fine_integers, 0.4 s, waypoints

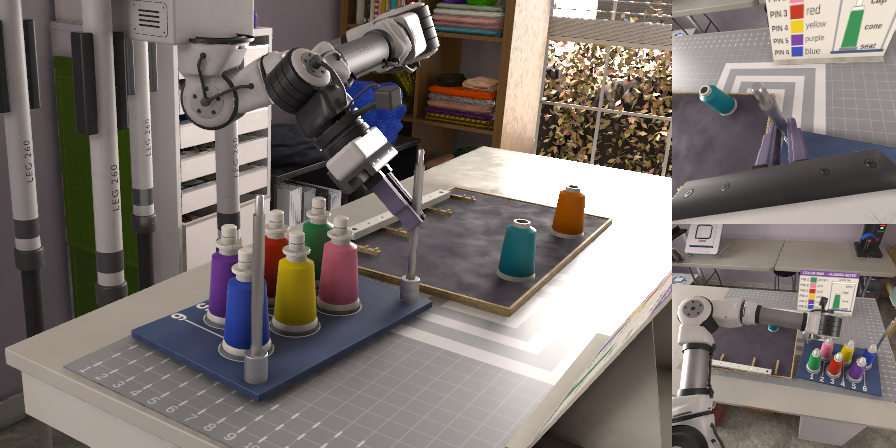R 770 -194 127, 67 22 -71, 32 -95 1, 11. Base. Camera 1244 -1022 436, -55 77 -32, 81 59 4
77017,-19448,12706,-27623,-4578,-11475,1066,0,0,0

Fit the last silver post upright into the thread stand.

77014,-19448,12806,-27618,-4578,-11479,2374,5,-1,0
